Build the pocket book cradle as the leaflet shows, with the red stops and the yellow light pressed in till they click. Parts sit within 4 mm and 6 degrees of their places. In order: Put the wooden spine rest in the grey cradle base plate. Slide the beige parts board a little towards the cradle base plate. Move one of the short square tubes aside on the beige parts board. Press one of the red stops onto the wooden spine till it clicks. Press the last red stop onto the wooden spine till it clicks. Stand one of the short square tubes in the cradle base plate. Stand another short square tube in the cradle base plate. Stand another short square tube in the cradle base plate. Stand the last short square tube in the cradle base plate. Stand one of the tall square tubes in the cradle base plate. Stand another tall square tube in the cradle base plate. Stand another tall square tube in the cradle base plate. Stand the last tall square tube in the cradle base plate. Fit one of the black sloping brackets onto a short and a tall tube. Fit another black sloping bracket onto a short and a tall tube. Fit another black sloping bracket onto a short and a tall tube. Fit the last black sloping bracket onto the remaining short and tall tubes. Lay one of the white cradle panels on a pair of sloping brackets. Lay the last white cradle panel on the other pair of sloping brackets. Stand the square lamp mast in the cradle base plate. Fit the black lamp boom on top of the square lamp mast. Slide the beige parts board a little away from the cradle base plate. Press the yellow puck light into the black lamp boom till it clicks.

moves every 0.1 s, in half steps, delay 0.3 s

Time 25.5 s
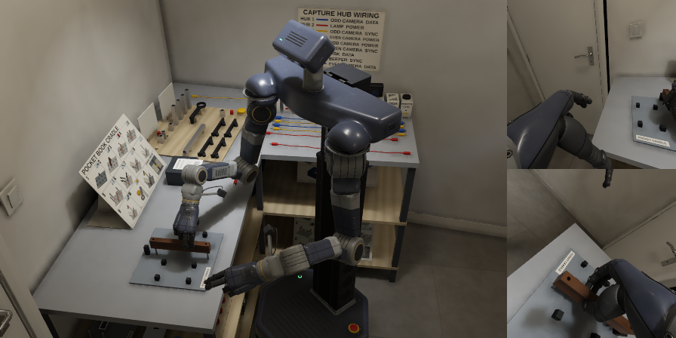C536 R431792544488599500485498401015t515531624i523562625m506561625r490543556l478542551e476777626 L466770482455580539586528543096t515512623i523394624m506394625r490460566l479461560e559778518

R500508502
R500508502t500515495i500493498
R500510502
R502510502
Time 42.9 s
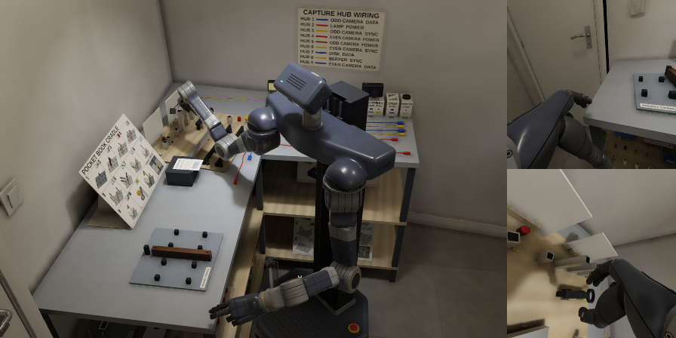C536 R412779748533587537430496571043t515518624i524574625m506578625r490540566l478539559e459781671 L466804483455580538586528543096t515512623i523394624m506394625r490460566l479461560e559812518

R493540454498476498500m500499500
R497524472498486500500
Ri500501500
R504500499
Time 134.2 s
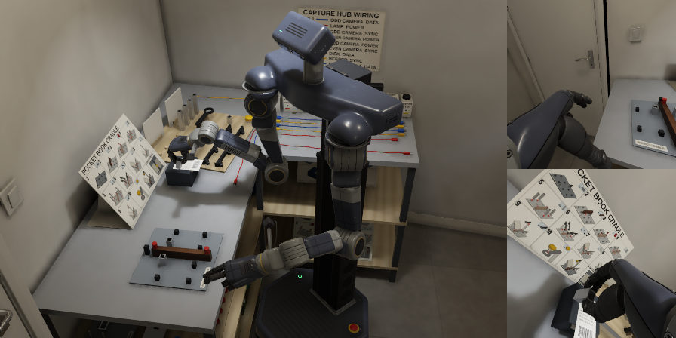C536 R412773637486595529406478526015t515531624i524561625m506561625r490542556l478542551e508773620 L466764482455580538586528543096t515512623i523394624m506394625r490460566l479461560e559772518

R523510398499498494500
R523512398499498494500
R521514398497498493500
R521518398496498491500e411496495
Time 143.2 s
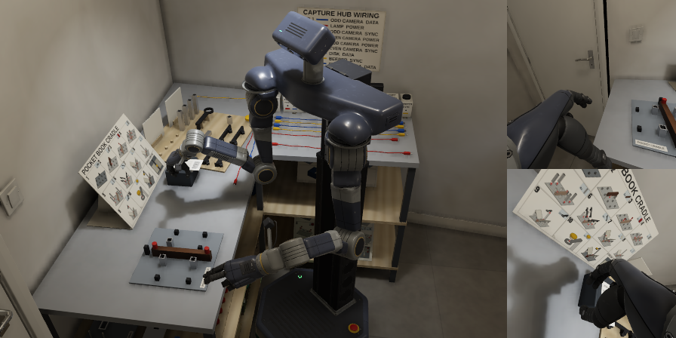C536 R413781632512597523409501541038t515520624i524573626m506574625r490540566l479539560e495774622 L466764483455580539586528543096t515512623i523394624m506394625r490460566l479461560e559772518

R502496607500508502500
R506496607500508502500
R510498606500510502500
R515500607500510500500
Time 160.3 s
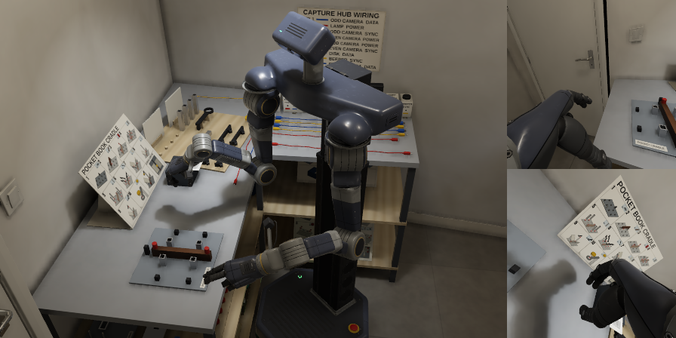C536 R418775609505597523402500522038t515520624i523573625m506574625r490540566l479539559e493774620 L466764482455580539586528543096t515512623i523394624m506394625r490460566l479461560e559772518

R473476603500504502500
R473478603
R475482605502502500500
R477486604
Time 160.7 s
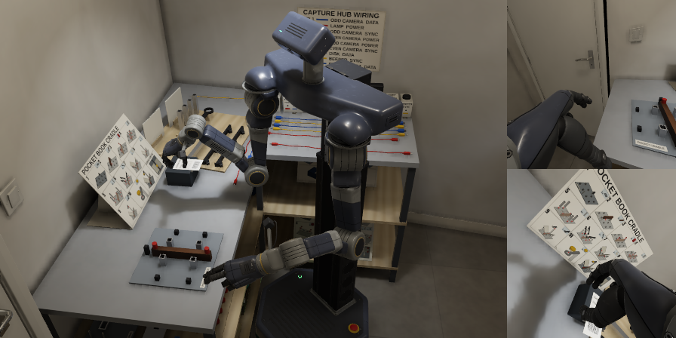C536 R411769631506597523403501523038t515520624i523573625m506574625r490540566l479539559e487773618 L466764482455580539586528543096t515512623i523394624m506394625r490460566l479461560e559772518

R478488606502502502500
R480488606
R482492605500502502500
R484494607500504502500
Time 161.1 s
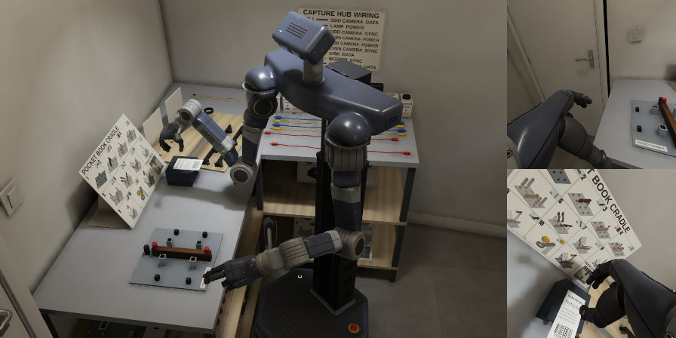C536 R405765654507597524403501524038t515520624i523573625m506574625r490540566l479539559e475771618 L466764483455580538586528543096t515512623i523394624m506394625r490460566l479461560e559772518

R486496607
R486500607502502500500
R486502607502502500500
R488504606
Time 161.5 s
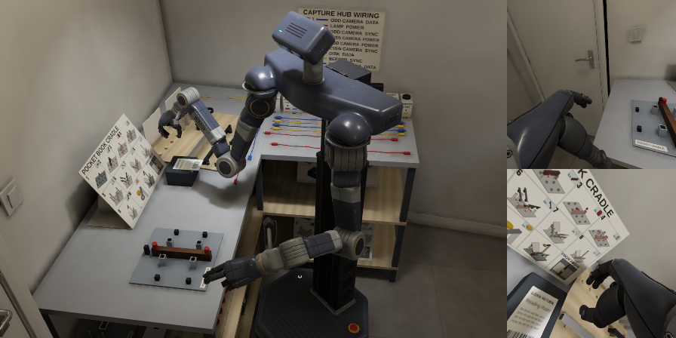C536 R401764677507597524404500526038t515520624i523573625m506574625r490540566l479539559e463766624 L466764483455580538586528543096t515512623i523394624m506394625r490460566l479461560e559772518

R490506606502502502500
R492508605502504502500
R492510605
R492510605
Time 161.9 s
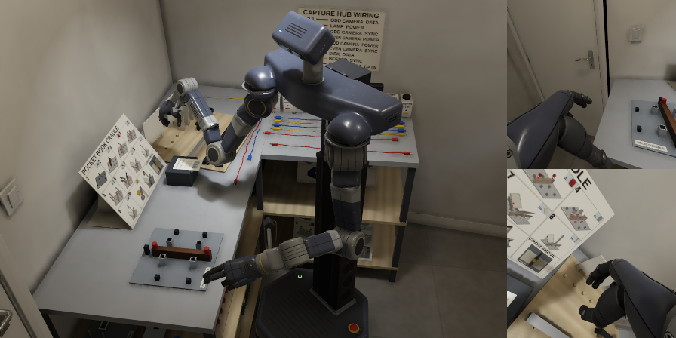C536 R398764701508597524404501527038t515520624i523573625m506574625r490540566l479539559e454759635 L466764483455580538586528543096t515512623i523394624m506394625r490460566l479461560e559772518

R492508605502502502500
R492508605502504502500
R492510605
R492510605502502500500
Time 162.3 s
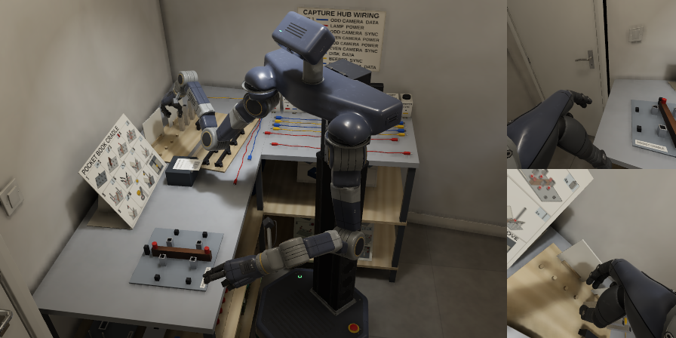C536 R396767724508597524404501529038t515520624i523573625m506574625r490540566l479539559e449751648 L466764483455580538586528543096t515512623i523394624m506394625r490460566l479461560e559772518

R495514591
R498524565502502502500
R501526536
R500514512
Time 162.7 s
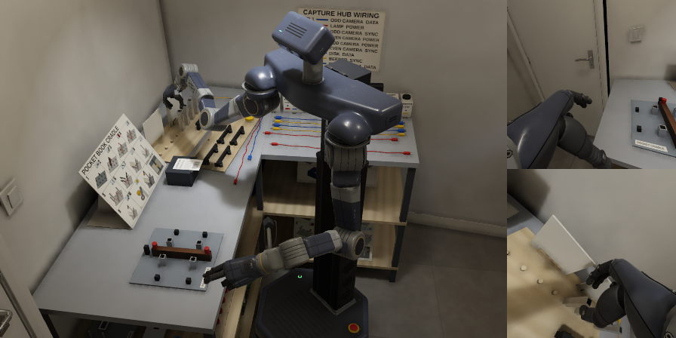C536 R394769748509597524405501531038t515520624i523573625m506574625r490540566l479539559e448738664 L466764483455580538586528543096t515512623i523394624m506394625r490460566l479461560e559772518

hold
hold
hold
hold
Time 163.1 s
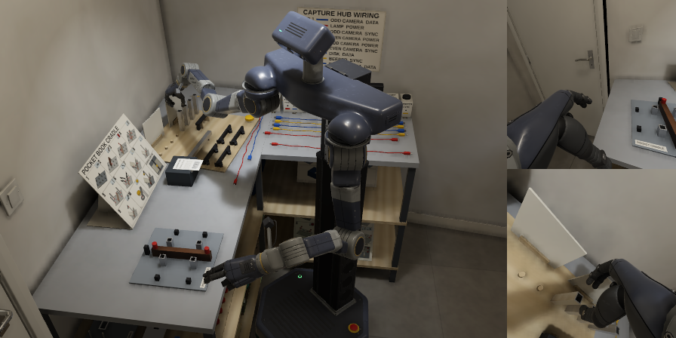C536 R394773758509597524405501532038t515520624i523573625m506574625r490540566l479539559e451730672 L466764483455580538586528543096t515512623i523394624m506394625r490460566l479461560e559772518

hold
R504498497
hold
R504498497
hold
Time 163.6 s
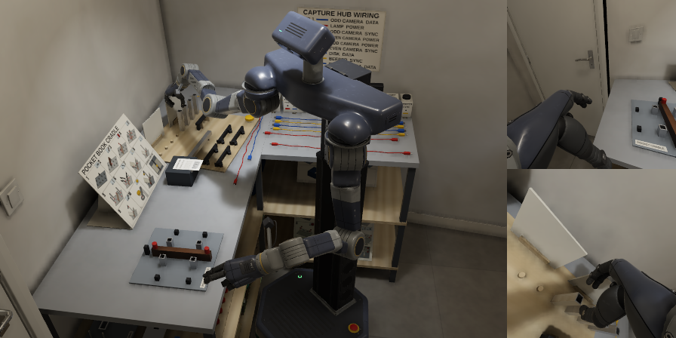C536 R394774757509596525405500532038t515520624i523573625m506574625r490540566l479539559e451731672 L466764483455580538586528543096t515512623i523394624m506394625r490460566l479461560e559772518

hold
R505518505500502500500
R506536509
R505538507500502502500
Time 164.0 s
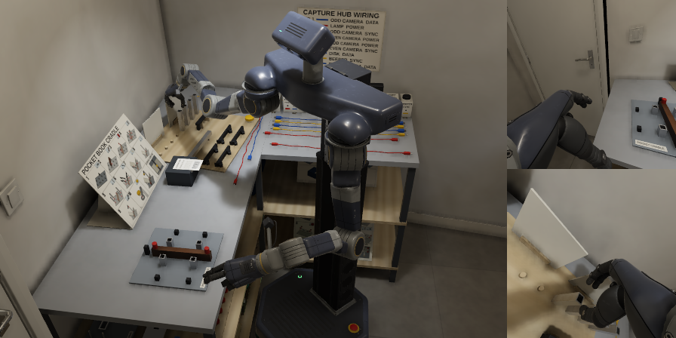C536 R394774757509596525405500532038t515520624i523573625m506574625r490540566l479539559e451731672 L466764483455580538586528543096t515512623i523394624m506394625r490460566l479461560e559772518

R503528507500502502500
R505524505
R505518505
R504512501
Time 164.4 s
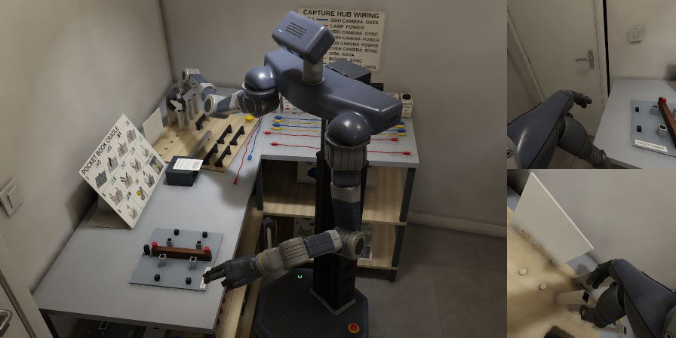C536 R394781759509597525406500533038t515520624i523573625m506574625r490540566l479539559e452732673 L466764483455580538586528543096t515512623i523394624m506394625r490460566l479461560e559772518

hold
hold
Rt500504500i500497500m500496500
Rt500511500i500489500m500488500
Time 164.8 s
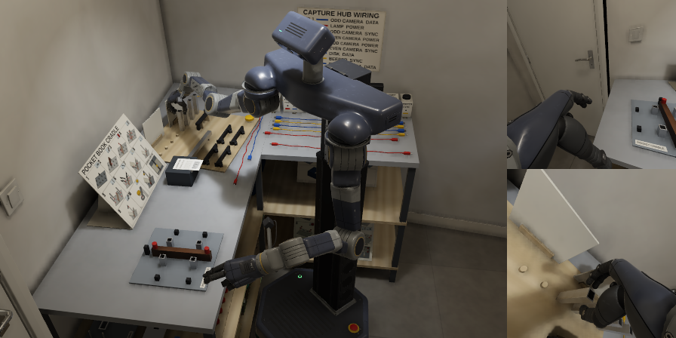C536 R395784760509597525406500533038t515520624i523573625m506574625r490540566l479539559e453731674 L466764483455580538586528543096t515512623i523394624m506394625r490460566l479461560e559772518

Rt500511500m500488500
Rt500510500i500489500m500488500
Rt500508500i500496500m500495500
Rt500499500i500501500m500499500
Rt501506498i499498499m500497498r500500499l500500499
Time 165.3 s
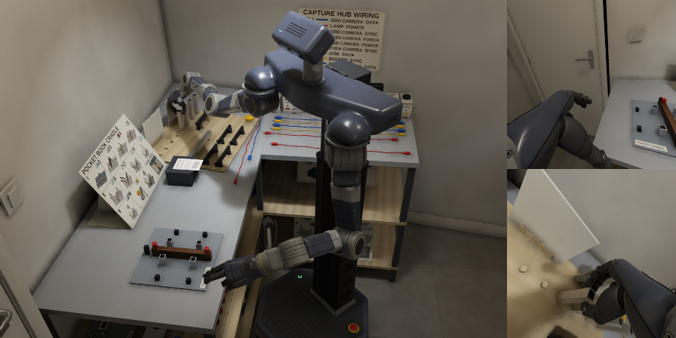C536 R395784760509597525406500533021t515529624i524565625m506564625r490540566l479539559e453731674 L466764483455580538586528543096t515512623i523394624m506394625r490460566l479461560e559772518

Rt501512495i499494498m499493496r500500497l500500497
R502496500t502516494i499492497m499492496
R502486500t501515495r500500497
R504474499t501516495i499492498m500492497r500500497l501501498
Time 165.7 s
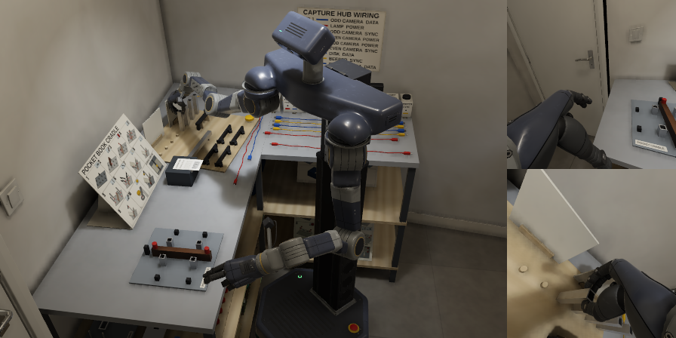C536 R395784759509597525406500533018t515530625i524563625m507562626r490540566l479539559e453731674 L466764483455580538586528543096t515512623i523394624m506394625r490460566l479461560e559772518

R504464499l501501498
R502462500r500500497l501501498
R502472500r500500497l500500498
hold
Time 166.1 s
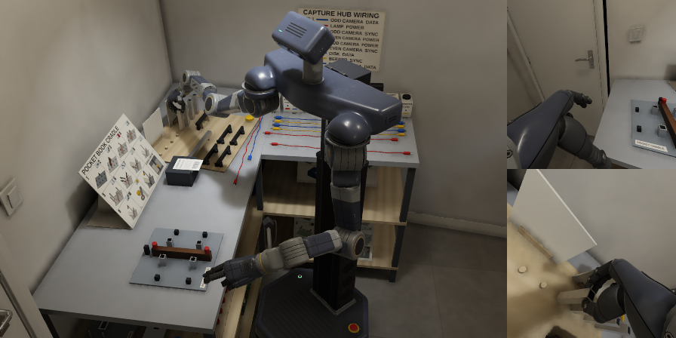C536 R395782760509597525406500533015t515531624i524562625m506561625r490540562l479540556e453731674 L466764483455580538586528543096t515512623i523394624m506394625r490460566l479461560e559772518

Rr500501497l500500498
hold
R503496495
R504488467r499501499l500501499
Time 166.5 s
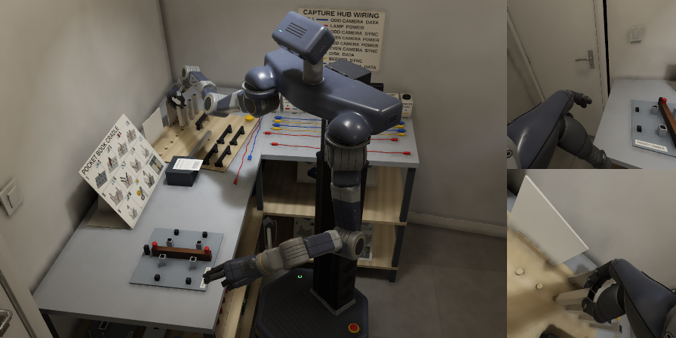C536 R395777760509597525406500533015t515531624i524561625m506561625r491540559l479540554e452730673 L466764483455580538586528543096t515512623i523394624m506394625r490460566l479461560e559772518

R505482432500498500500
R506478407
R509476398498498500500r500502499
R508476395498496500500
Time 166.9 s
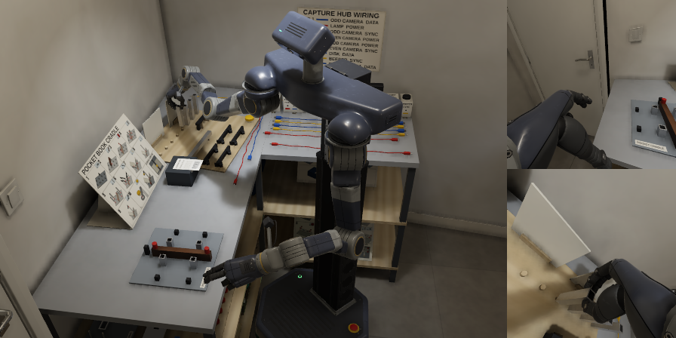C536 R395776755509597525406500533015t515531624i524561625m506561625r490542557l479541552e451733671 L466764483455580538586528543096t515512623i523394624m506394625r490460566l479461560e559772518

R508476396
R508476396
R506474395498498500500e506534436
R506474395
